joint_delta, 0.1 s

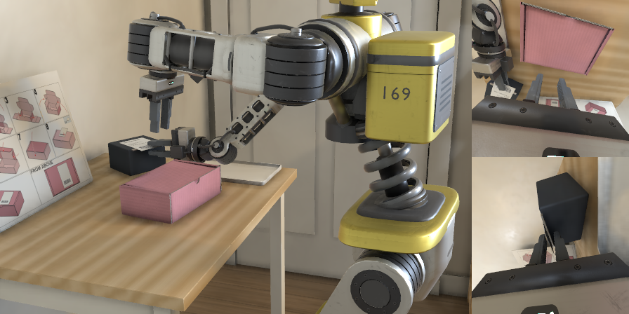R joints 70 34 -118 70 -45 -51 58, 663 -227 73, 99 10 -5, -5 3 -100, 16. L joints 95 -7 -96 56 90 -83 63, 523 -77 182, 14 1 -99, -1 100 1, 30. Torso joints 386. Base. Camera -304 1020 510, 47 -83 -29, -87 -49 -3

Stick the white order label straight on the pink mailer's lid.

R499499500497499501502484 L499498500496500500498500 B500500500
